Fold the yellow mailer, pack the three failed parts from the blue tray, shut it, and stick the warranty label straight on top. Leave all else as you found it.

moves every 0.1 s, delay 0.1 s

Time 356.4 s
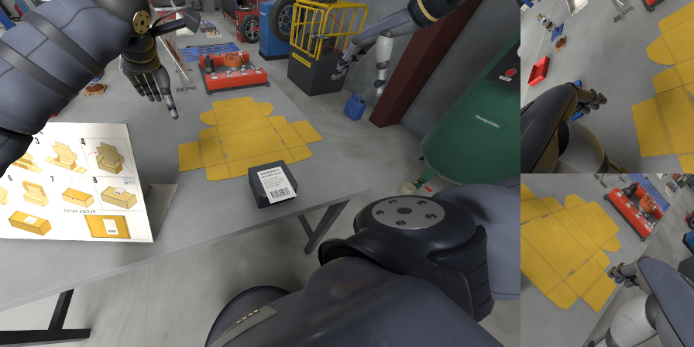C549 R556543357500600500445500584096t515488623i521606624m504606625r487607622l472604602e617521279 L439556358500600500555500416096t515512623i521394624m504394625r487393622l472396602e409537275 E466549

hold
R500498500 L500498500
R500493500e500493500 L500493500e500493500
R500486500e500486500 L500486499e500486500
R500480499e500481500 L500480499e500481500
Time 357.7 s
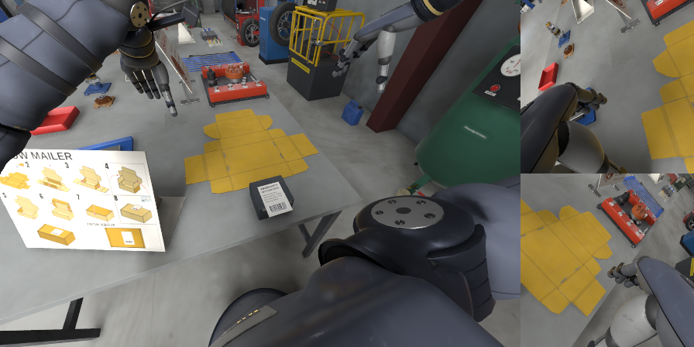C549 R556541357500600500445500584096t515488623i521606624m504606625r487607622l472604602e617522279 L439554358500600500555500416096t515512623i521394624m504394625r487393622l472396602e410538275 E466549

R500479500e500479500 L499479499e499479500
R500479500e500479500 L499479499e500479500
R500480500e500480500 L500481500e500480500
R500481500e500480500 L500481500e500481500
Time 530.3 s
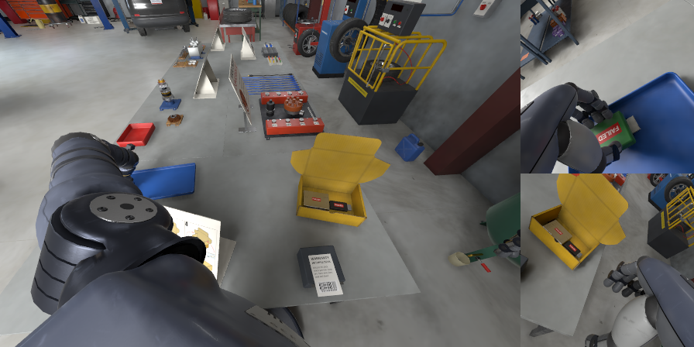C549 R605579262500600500502500600067t515506624i521588626m504588625r487589622l472590609e618553163 L340667376495600509597502523034t516470623i521423625m504420624r488422621l472423609e397568325 E536549

Lt500492498i500511499m500503501
L506511502t500495499i500509499m500502501r500502500
L505508502t500496499m500501501
L505506502
L506505502t500493498i499510498m500502500r500502500
L508505503t501492498
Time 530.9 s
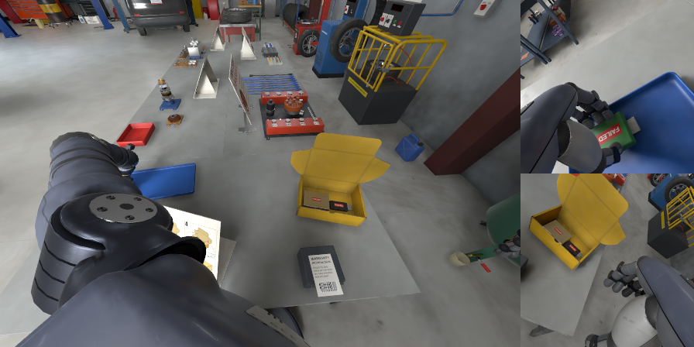C549 R605579262500600500502500600067t515506624i521588626m504588625r487589622l472590609e619553162 L340667376496600509597502523034t516472623i521424625m504421624r488422621l472423609e397567325 E536549

L509505503t501491498
L510505503i500510499r500502500
L510505503t502490497
L509505503
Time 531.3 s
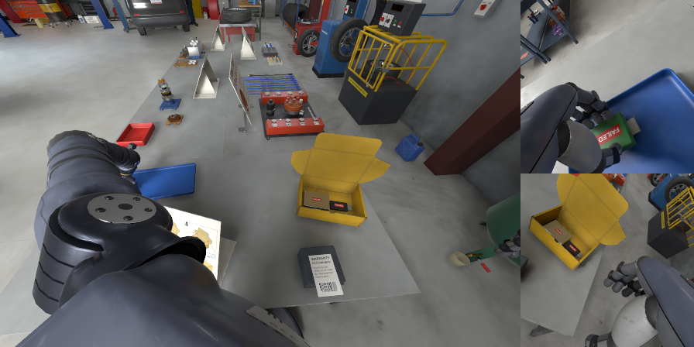C549 R605579262500600500502500600067t515506624i521588626m504588625r487589622l472590609e619553162 L343667376497600508597501523034t515472623i521424625m504421624r488422621l472423609e397566325 E536549

L507505502t501491497
L505504501
L504498501t501492498i499509499
L503491501t501492498
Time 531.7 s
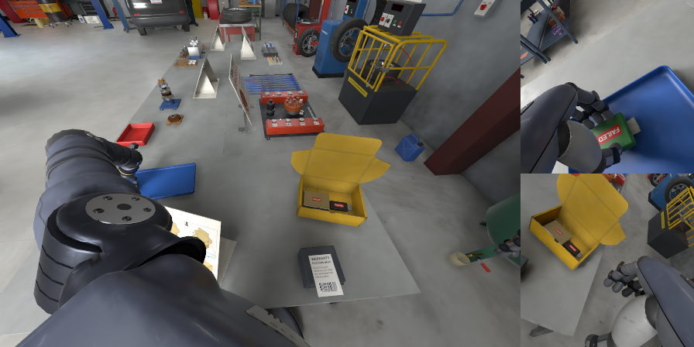C549 R605579262500600500502500600067t515506624i521588626m504588625r487589622l472590609e619553162 L345667377497600509597501523034t515472623i521424625m504421624r488422621l472423609e397566325 E536549

L500485501t501499500i500503499m500498501r500499500l500497501
L499483500t500512501i500494500m500493501r500493500l500492501
L500489499t500521501i500487500m500490501r500489500l501491500
Lt500521501i500486500r500490500l500491499
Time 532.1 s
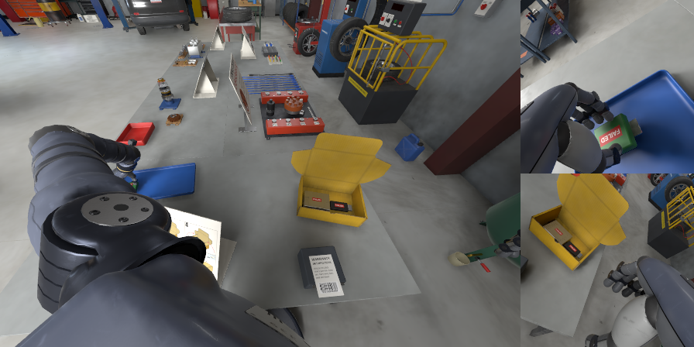C549 R605579261500600500502500600067t515506624i521588626m504588625r487589622l472590609e619553162 L346662376498600509597500523036t515474623i521426625m504419625r488421622l472419610e394561322 E536549

Ll500494499
hold
L500500500
hold
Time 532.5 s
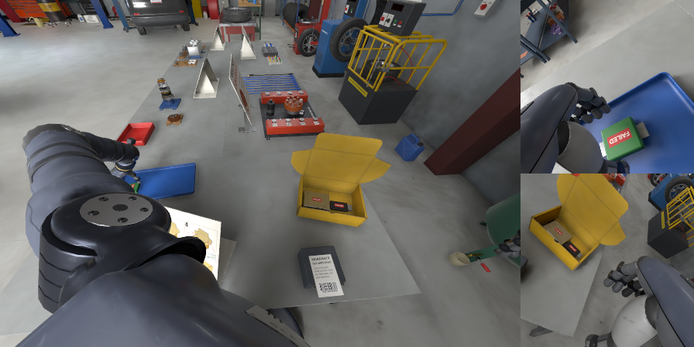C549 R605579261500600500502500600067t515506624i521588626m504588625r487589622l472590609e619553162 L346662376498600509597500523068t515494624i521412625m504412625r488411622l472409609e393561321 E536549

L500501500
L499510503500503500500
L497519505500506500500
L498521504e514516511
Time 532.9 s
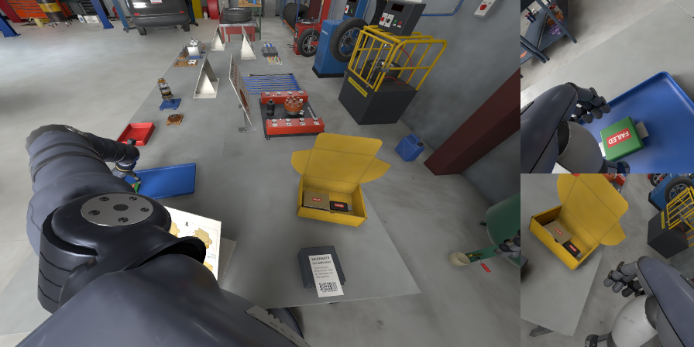C549 R605579262500600500502500600067t515506624i521588626m504588625r487589622l472590609e619553162 L345663377498600509598500521068t515495624i521412625m504412625r488411622l472409609e394562323 E536549

L499517501
L500509501
hold
hold
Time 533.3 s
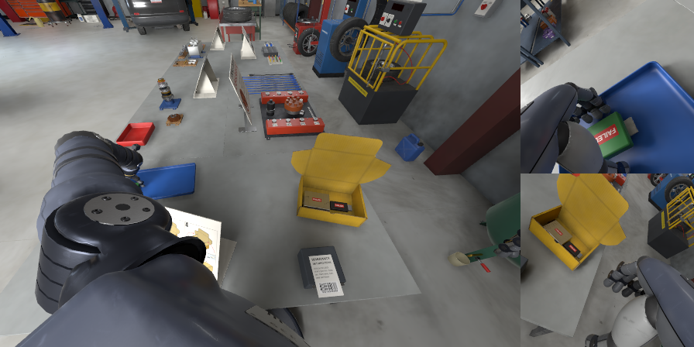C549 R605579261500600500502500600067t515506624i521588626m504588625r487589622l472590609e619553162 L345670378498600509598500518068t515495624i521412625m504412625r488411622l472409609e399568325 E536549

Lt500494500i500505500m500504500r500504500l500504500
Lt500486500i500513500m500512500r500512500l500512500
Li500513500r500512500
Lt500490500i500507500m500512500r500511500
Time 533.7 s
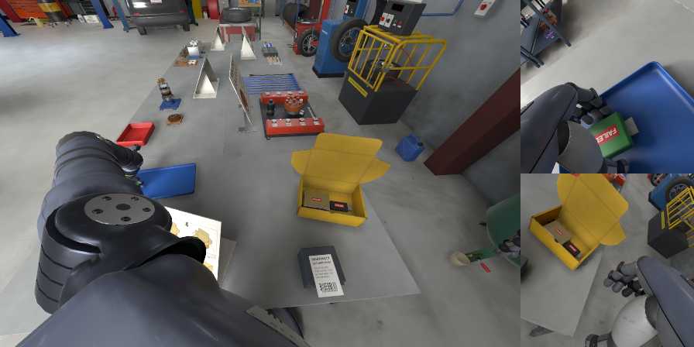C549 R605579261500600500502500600067t515506624i521588626m504588625r487589622l472590609e619553162 L345670378498600509598500518058t515490624i521417625m504415625r488416622l473415610e399568326 E536549

Lt500502500i500499500m500505500r500505500l500501499
L500500500500501500500t500493499i500504500m500501500r500501500l500503500
Lt501474494i500513498m500504498r500503499
Lt503457486i499522495m500509497r500505499
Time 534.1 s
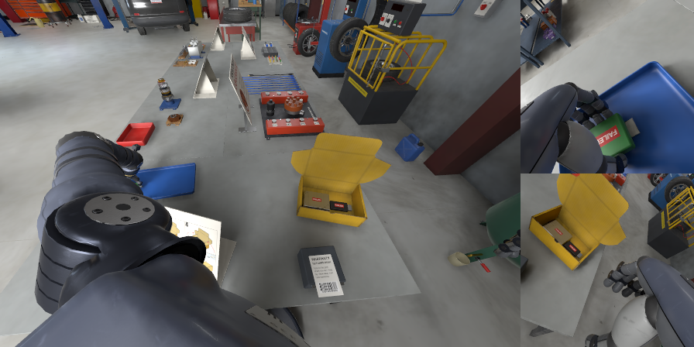C549 R605579261500600500502500600067t515506624i521588626m504588625r487589622l472590609e619553162 L345670378498600509599500517048t516486624i521423625m504424625r487424622l473422609e399568326 E536549

Lt504455484i499524494m500511497
Lt504456483i499526493m500514496l500502500
Lt503458485i500525494m500513497r501506499l500503500
Lt502462487i500523494m500512497
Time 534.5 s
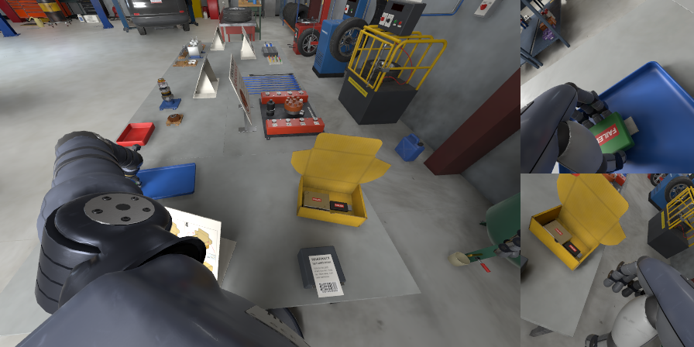C549 R605579261500600500502500600067t515506624i521588626m504588625r487589622l472590609e619553162 L345670378498600509599500517043t516482624i520423625m504423625r487424622l473425609e399568326 E536549

Lt501467490i500520496m501510498r501505499
L500498500t500473493i500516497m501508498r500504499
L501488500t499478495i500514498m500507499r500503500
L500476500t499481496i500512498m500506499
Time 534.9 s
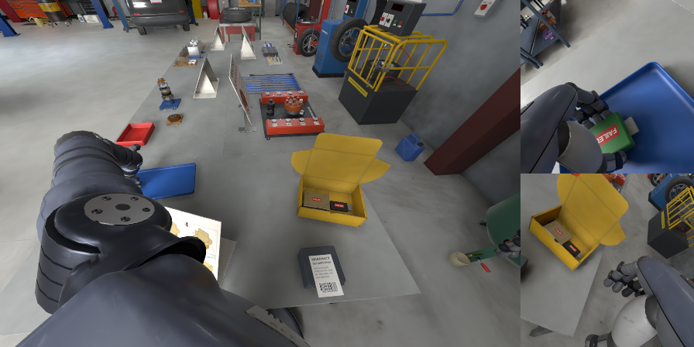C549 R605579261500600500502500600067t515506624i521588626m504588625r487589622l472590609e619553162 L345669378498600509599500517044t516482624i521423625m504423625r487424622l473427609e399568325 E536549

L500462499t499482496i500511498r500502500
L502453499t499482497r501503499
L507454499500501499500t500477495i499514497m500507498r501504499
L515461498500503499500t501471493i499516497m500509498
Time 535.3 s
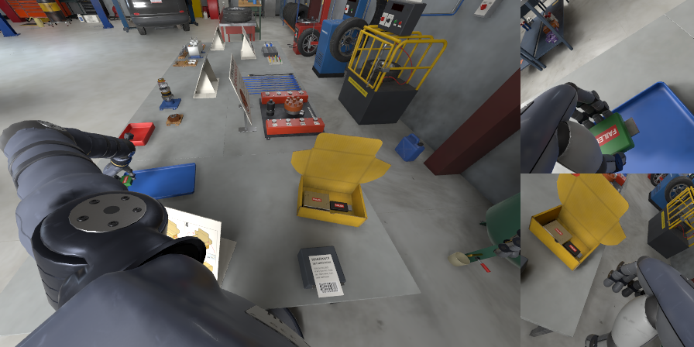C549 R605579261500600500502500600067t515506624i521588626m504588625r487589622l472590609e619553162 L345653378498600509599500517045t515484624i521424625m504423625r488423622l473427609e390557318 E536549

L529474497500506500500t502468492i499517497
L541486496500508500500t502466491i500518497m500510498l500501500
L549494496500510500500t502467491
L553498495500511500500t501469491
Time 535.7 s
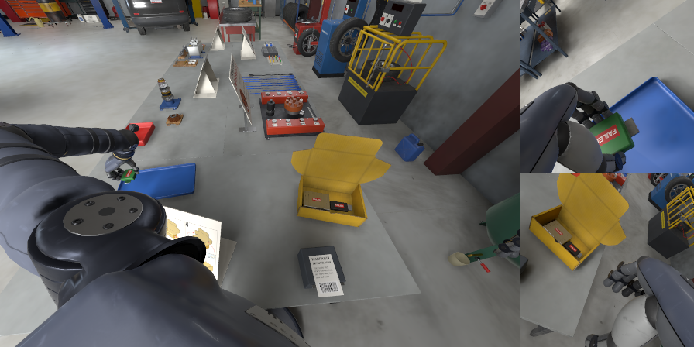C549 R605579261500600500502500600067t515506624i521588626m504588625r487589622l472590609e619553162 L359643376499600509600500507044t515483624i521424626m504424625r488424622l473428609e383549308 E536549

L555500494499512499500t501471492i499517496m500509498
L553501494499513499500t501473493i499516497e498502497
L553501495500514499500t501475494i499515497m501508498r500503500
L553500495500514499500t501476494i500514497
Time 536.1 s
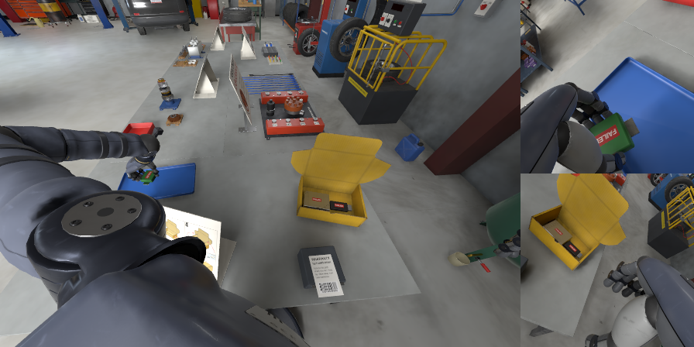C549 R605579261500600500502500600067t515506624i521588626m504588625r487589622l472590609e619553162 L383642374501600509599500488044t515483624i521424626m504424625r488424622l473428609e382548305 E536549

L552500494500515500500t500477495
L551500495500517500500m500507498
L551500496499518500500
L551500496499519499500t501475495
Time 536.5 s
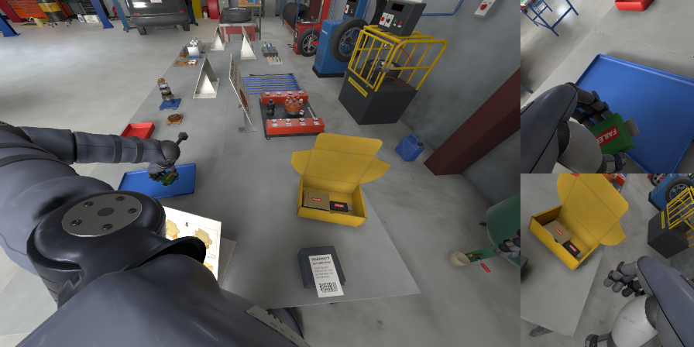C549 R605579261500600500502500600067t515506624i521588626m504588625r487589622l472590609e619553162 L405642371502600509594501465044t515483624i521424625m504424625r488423622l473428609e383549308 E536549

L550500496500519499500
L550500496500519500500t502473494m500508499r500504499
L550499495500519500500i499515497
L550499495500519499500m500508498
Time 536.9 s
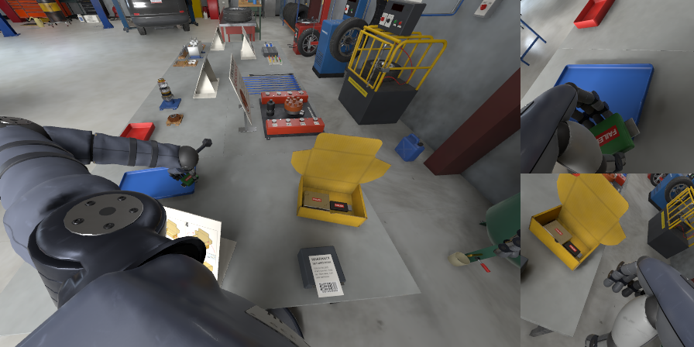C549 R605579261500600500502500600067t515506624i521588626m504588625r487589622l472590609e619553162 L428642369505600507580500440044t515484624i521424625m504424625r488424622l473428609e387552313 E536549

L550499495500519499500i500514497
L551498495500519500500t501474494
L551498494500519500500
L547498494500517500500
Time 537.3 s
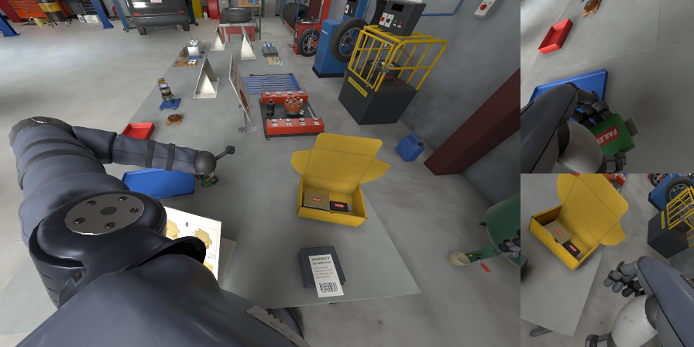C549 R605579261500600500502500600067t515506624i521588626m504588625r487589622l472590609e619553162 L450642367507600505559500419044t515484624i521424625m504424625r487424622l473428609e392556321 E536549

L529498496500511500500
L510499499
hold
hold
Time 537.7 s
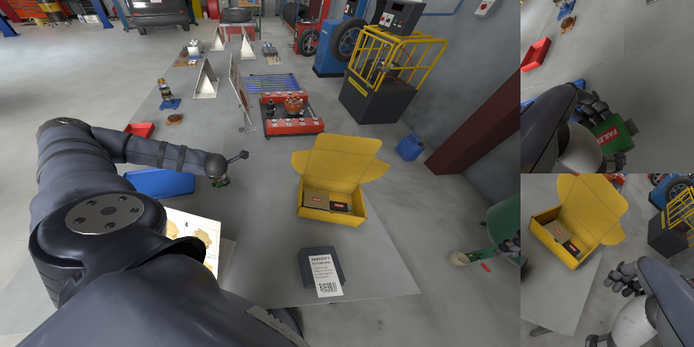C549 R605579261500600500502500600067t515506624i521588626m504588625r487589622l472590609e619553162 L460641365507600504548500412044t515484624i521424625m504424625r487424622l473428609e397560325 E536549

hold
hold
L522499497500508499500
L543498494500516499500e519507517
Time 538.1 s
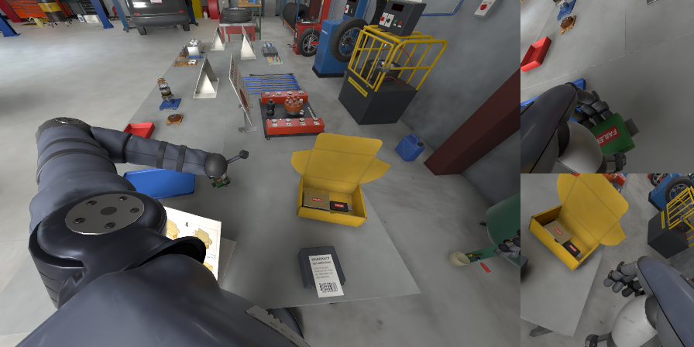C549 R605579261500600500502500600067t515506624i521588626m504588625r487589622l472590609e619553162 L461641365507600504547500412044t515484624i521424625m504424625r487424622l473428609e397560325 E536549

L552497493500519500500e527508522
L553497494500519500500
L553500493500518500500
L553500494500518500500
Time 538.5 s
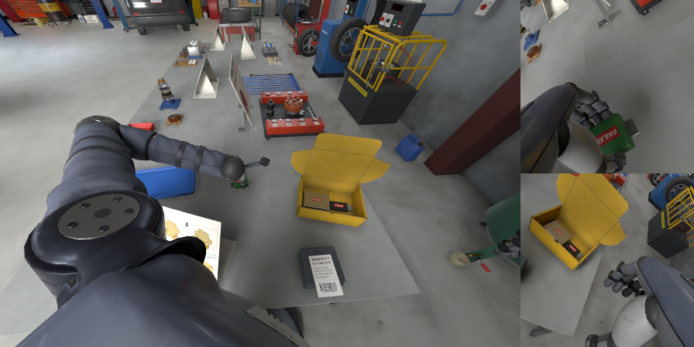C549 R605579261500600500502500600067t515506624i521588626m504588625r487589622l472590609e619553162 L483641362509600502520500402044t515484624i521424625m504424625r487424622l473428609e407563333 E536549

L553501494500518500500
L554502494500517499500e537507518
L554502494500515499500
L554502494500513500500
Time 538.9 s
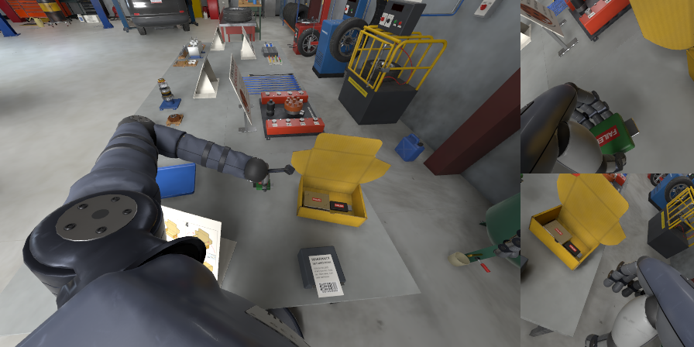C549 R605579261500600500502500600067t515506624i521588626m504588625r487589622l472590609e619553162 L507641359509600499494500400044t515484624i521424625m504424625r487424622l473428609e422568342 E536549

L554502494500510500500
L554501495500508500500
L554500495e550507507
L554500495500502499500e551505504
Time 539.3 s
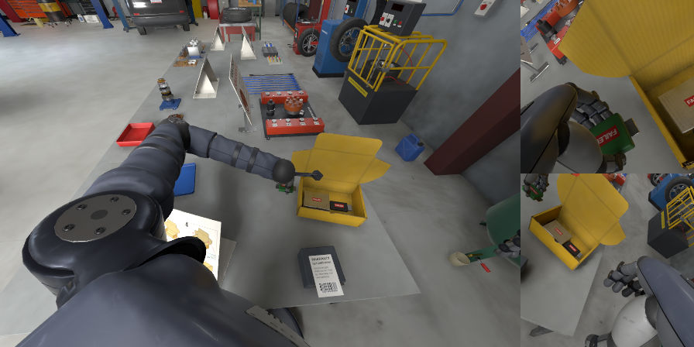C549 R605579261500600500502500600067t515506624i521588626m504588625r487589622l472590609e619553162 L531642356508600498480499402044t515484624i521424625m504424625r487424622l473428609e442572346 E536549

L554500494e552505500
L554501494
L550504495
L543510496
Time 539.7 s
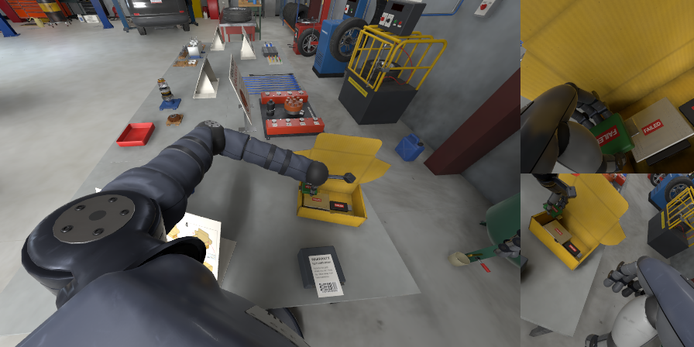C549 R605579261500600500502500600067t515506624i521588626m504588625r487589622l472590609e619553162 L554643354508600497479499402044t515484624i521424625m504424625r487424622l473428609e465575346 E536549

L531520499
L518530501e522514489
L507538502e513516490
L501540502e508519490
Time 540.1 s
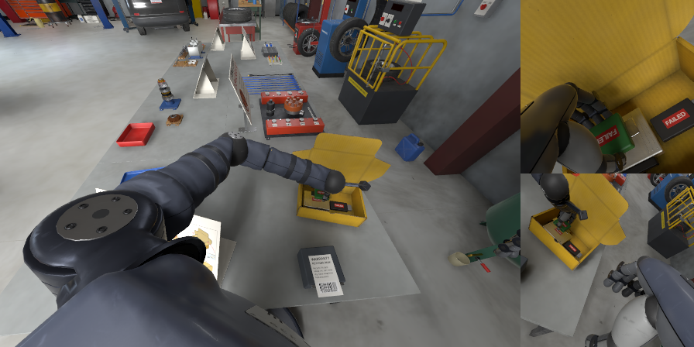C549 R605579262500600500502500600067t515506624i521588626m504588625r487589622l472590609e619553162 L566653353508600497479499402044t515484624i521424625m504424625r487424622l473428609e479581341 E536549

L499533501
L499521501t500480496i499511498m500505499r500502500
L499510500t500493500i500504500m500502500r500501500
Lt500501500i500499500m500499500r500499500l500499500
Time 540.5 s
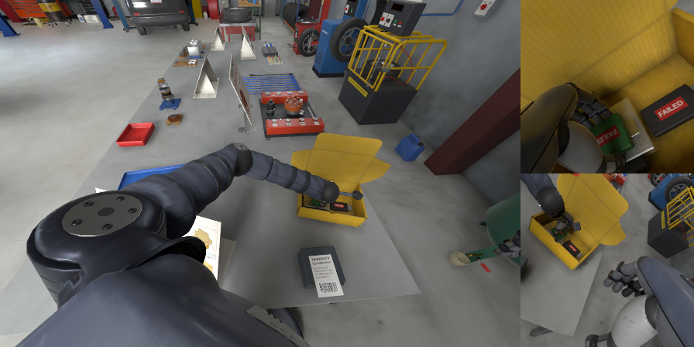C549 R605579261500600500502500600067t515506624i521588626m504588625r487589622l472590609e619553162 L567665354509600498479499402045t515484624i521424625m504424625r487424622l473428609e482587338 E536549

Lt500502500i500498500m500498500r500498500l500497500
Lt500503500i500497500m500496500r500496500l500496500
Lt500504500i500496500m500495500r500495500l500495500
Lt500505500i500494500m500492500r500494500l500491500
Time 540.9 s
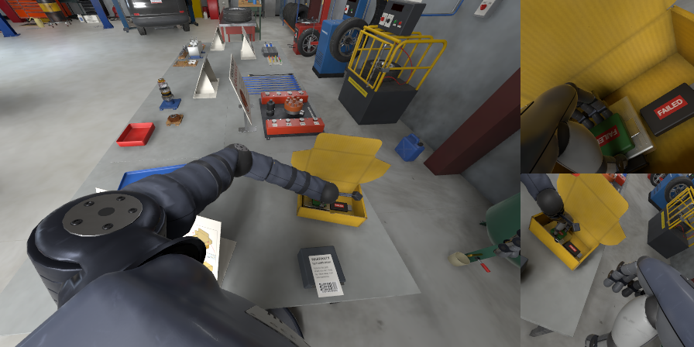C549 R605579261500600500502500600067t515506624i521588626m504588625r487589622l472590609e619553162 L567665354509600498479500402050t515487625i521422625m504422625r487421622l473425609e482588338 E536549

Lt500503500i500496500m500492500
Lt500501500
Lm500496500l500496500
Lt500499500
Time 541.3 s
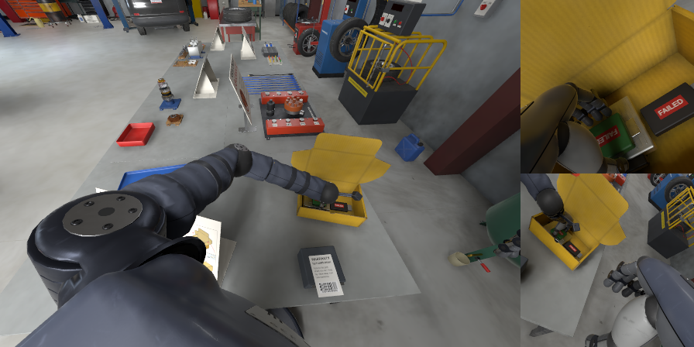C549 R605579261500600500502500600067t515506624i521588626m504588625r487589622l472590609e619553162 L566665354509600498479500402060t515491625i521417625m504414625r487416622l473415609e482588338 E536549

Lm500499501
hold
Lm500501501
hold
L500497500m500501500
L500480499m500501500
L499461499m500502500e494480511
L496453498e492476513
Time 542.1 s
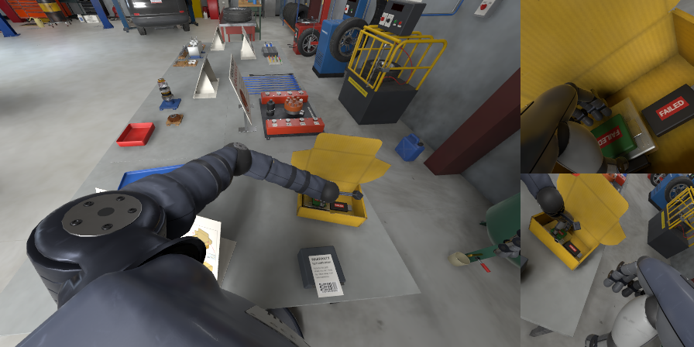C549 R605579261500600500502500600067t515506624i521588626m504588625r487589622l472590609e619553162 L566662353509600498479500402059t515490625i521417625m504414626r487416622l473414609e481586338 E536549

L492454497t500505500i500494500m500496500r500495500l500495500e489477512
L486458495t500514500i500486500m500487500r500486500l499488497e485480511
L479461494t500519499i500484500m500481499r500481500l499485494e479481511
L472465493i500489500e474483510
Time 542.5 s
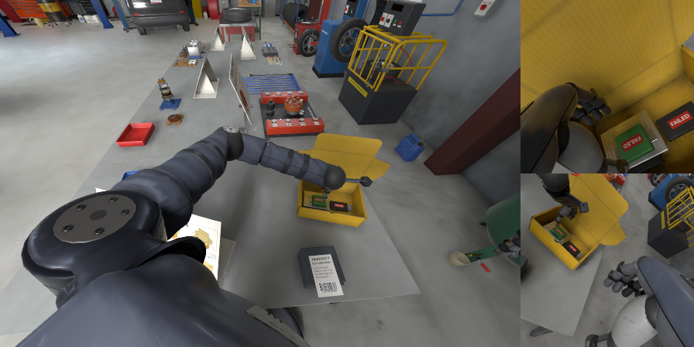C549 R605579262500600500502500600067t515506624i521588626m504588625r487589622l472590609e619553162 L563642352509600498479500402069t515495625i521411626m504411626r487411622l472409608e475576344 E536549

L466467491i500494500e469483509
L464468491i500496499m500498500e468484507
L464468491e466482506
L464469491500500501500
